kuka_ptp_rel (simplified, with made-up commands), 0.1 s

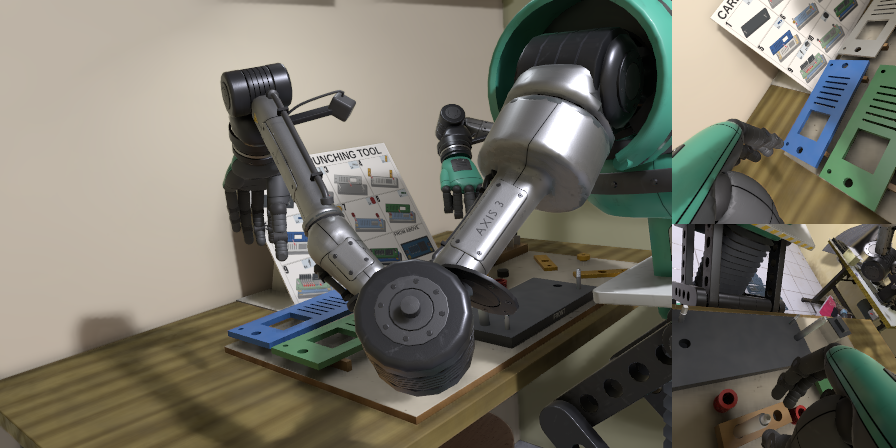R joints 59 39 -49 92 102 -106 -85, 421 -139 929, -3 2 -100, -71 71 4, 28, tips 15 25 124, 24 68 125, 7 68 126, -10 40 66, -21 40 59. L joints 9 47 24 126 70 -97 -10, 407 332 1006, 0 1 -100, -87 50 1, 96, tips 15 12 123, 21 -106 124, 4 -106 125, -13 -107 122, -28 -104 102. Torso joints 258. Base. Camera -255 831 1178, 72 -67 -18, -69 -72 -9

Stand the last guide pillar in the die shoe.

R: GRIP(27.5)
